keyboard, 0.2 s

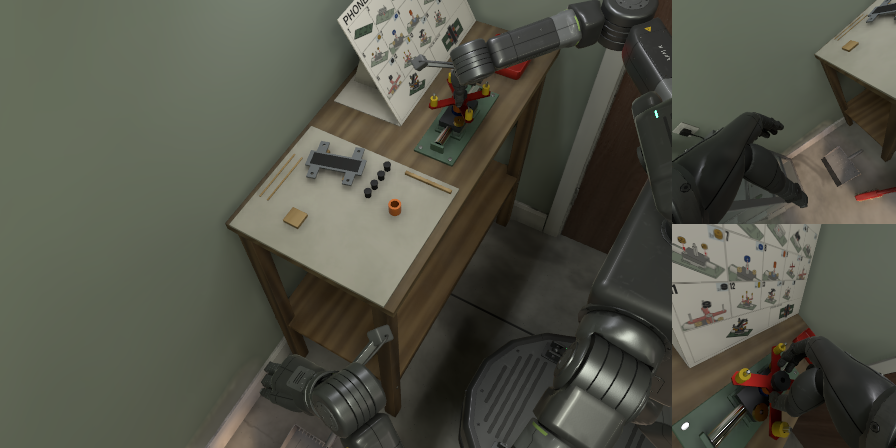R 177 1005 988, -1 100 4, 17 -3 98, 39, tips 15 20 124, 24 74 125, 6 73 125, -10 41 66, -21 39 60. L -138 938 295, 0 100 0, 82 0 -57, 96, tips 15 12 123, 21 -106 124, 4 -106 125, -13 -107 122, -28 -104 102. Base. Camera 1926, -9 84 54, 99 10 0

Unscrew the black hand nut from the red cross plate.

R> d1 f1 e25 x1
